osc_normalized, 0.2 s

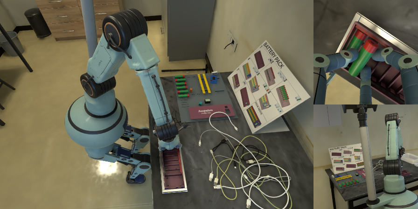R 266 -219 53, 9 26 -96, 3 -97 -25, 23, tips 0 -21 146, 16 9 146, -17 9 146. Base. Camera 213 -659 880, 1 64 -77, 100 -6 -5

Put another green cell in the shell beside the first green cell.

[-0.015, 0.004, -0.020, 0.001, 0.002, 0.001, 0.88, 0.000, 0.000, 0.000, 0.000, 0.000, 0.000, 0.000, 0.000, 0.000, 0.000, 0.000, 0.000]
